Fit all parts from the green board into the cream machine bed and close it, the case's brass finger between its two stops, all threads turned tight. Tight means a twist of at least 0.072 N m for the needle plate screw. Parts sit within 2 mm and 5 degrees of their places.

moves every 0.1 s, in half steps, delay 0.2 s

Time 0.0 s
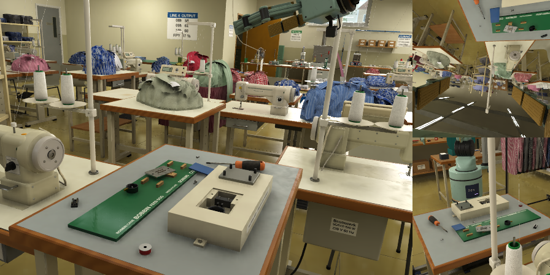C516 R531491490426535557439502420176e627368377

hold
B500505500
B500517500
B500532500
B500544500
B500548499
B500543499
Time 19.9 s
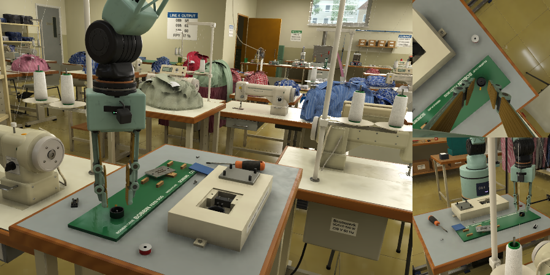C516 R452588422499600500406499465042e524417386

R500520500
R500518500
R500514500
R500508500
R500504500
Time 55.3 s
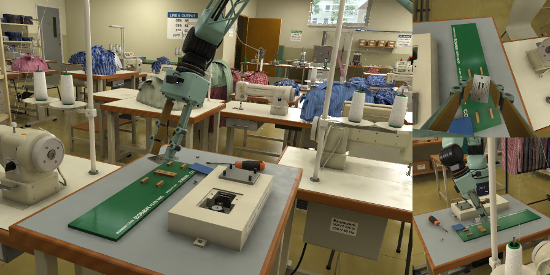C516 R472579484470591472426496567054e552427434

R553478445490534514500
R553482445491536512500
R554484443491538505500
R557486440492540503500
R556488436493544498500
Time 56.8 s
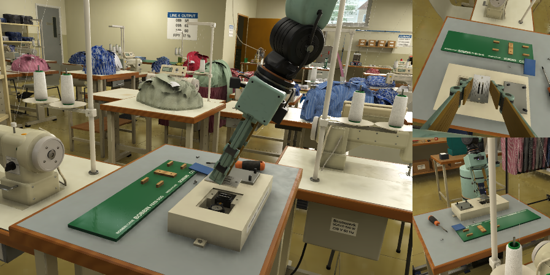C516 R515577437464592513535500594053e574389394

R498510501
R500502500
hold
hold
R500502500
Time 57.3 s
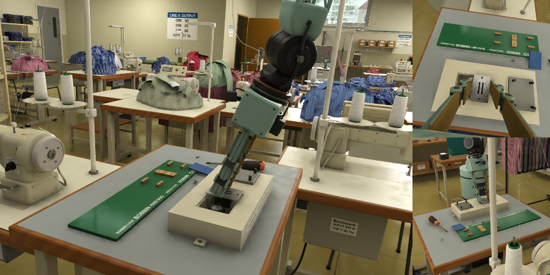C516 R515583436467593513536500593054e570392397

R500504500
R500506500
R500508500
R500508500
R500506500
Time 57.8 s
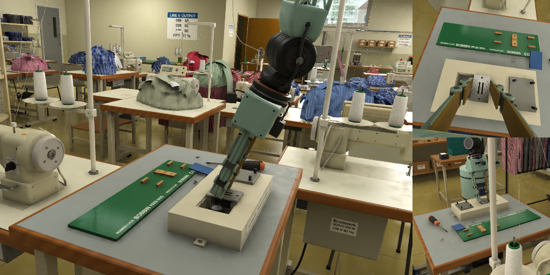C516 R515584436466593513536500593054e569392398

hold
R500502500
hold
hold
R500502500500498500510
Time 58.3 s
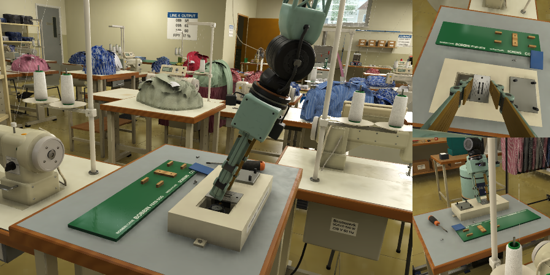C516 R515585436466593513536500593054e568393399

R500502500500498500508
hold
hold
R500500500
R500494500
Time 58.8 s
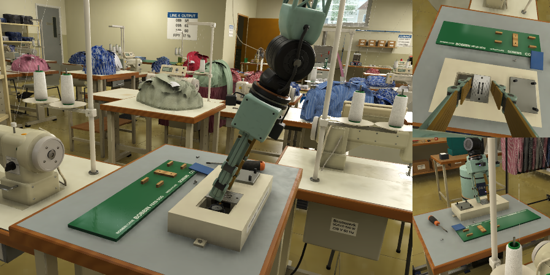C516 R515585436466593513535500594062e568393399

R500486500
R502478499
R500474500
R500482500
hold
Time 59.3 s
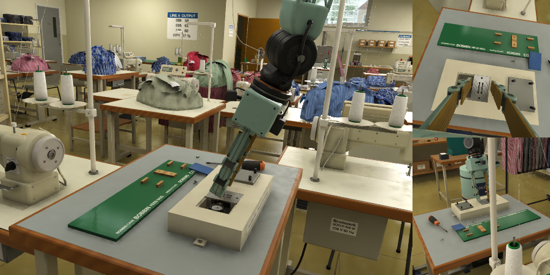C516 R515581436466593513536500593062e570392397

hold
hold
R500492500501500502460
R499482503501500502460
R499466504501496502460
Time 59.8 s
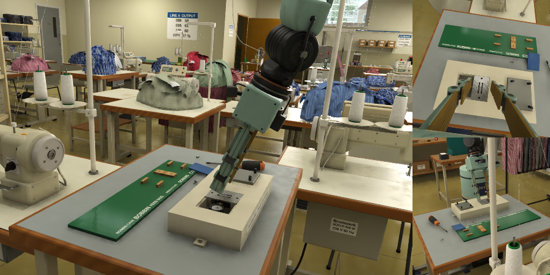C516 R515580436466593513536500593062e571390395

R497458510501490502460
R493456528504472505469
R488458549509452507500
R483470565512438509500
R480482569511432507500
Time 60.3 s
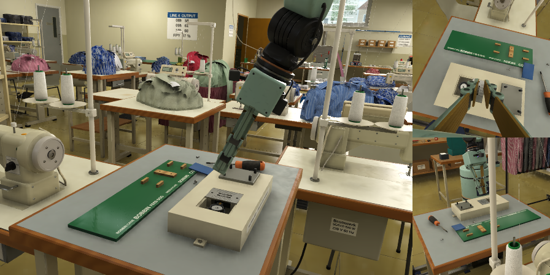C516 R514570440462592510522498598015e578386392

R477494572510432503500
R478502571510432499500
R476508570513434493500
R475514568513438489500
R474518564514440485500
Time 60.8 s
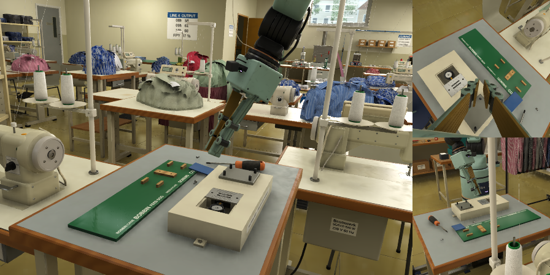C516 R509567459459591493460489591015e581392406

R472526565516442479500
R469538564519444474500
R468548560522448471500
R472564552522456473500
R477578538520468478500
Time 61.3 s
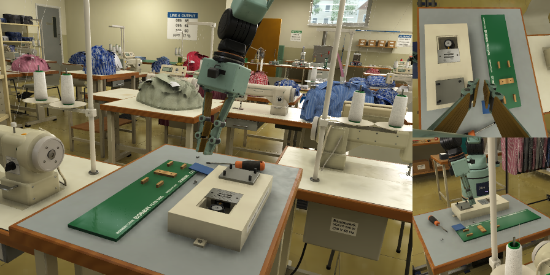C516 R502574476483598487416493554015e567406419

R486574520515482488500
R492560507511494496500
R497536499
R496520495504500501500
R499506496
